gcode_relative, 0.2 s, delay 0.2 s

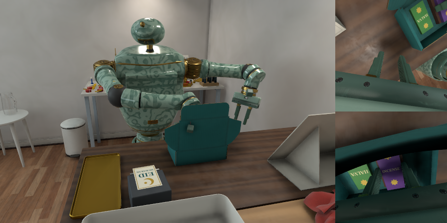R 499 102 38, 1 0 -100, 3 -100 0, 43. L 478 354 141, 10 -26 -96, -71 -69 11, 32. Base. Camera 1308 -156 518, -92 19 -34, 21 98 0

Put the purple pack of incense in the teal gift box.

T1 G91 G1 X0.0 Y0.0 Z0.0 A0.0 B0.0 C0.0 S55.4
